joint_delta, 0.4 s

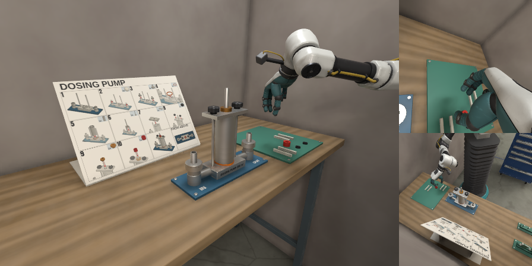R joints -1 46 106 9 -98 84, 375 -533 977, 0 -1 -100, 20 -98 1, 40, tips 15 19 124, 23 74 125, 6 75 126, -10 40 66, -21 39 60. Torso joints 443. Base. Camera 542 182 1133, 11 -94 -33, -99 -12 -1

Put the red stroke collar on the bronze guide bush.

R341570469547605678501t500500500i500500500m500501500r500500500l500500500 B500500500
